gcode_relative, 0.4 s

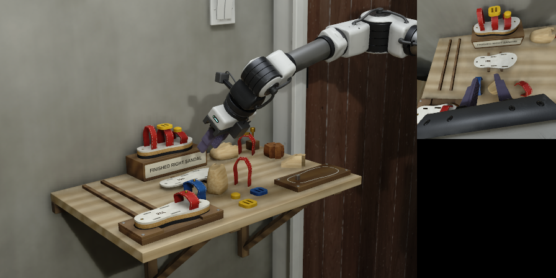R 669 487 961, 61 25 -75, 38 -93 0, 34. Base. Camera -479 1044 1328, 87 -42 -27, -44 -90 -3

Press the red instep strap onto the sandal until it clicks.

G91 G1 X67.3 Y-66.2 Z-1.9 A0.8 B-1.4 C5.8 S33.9
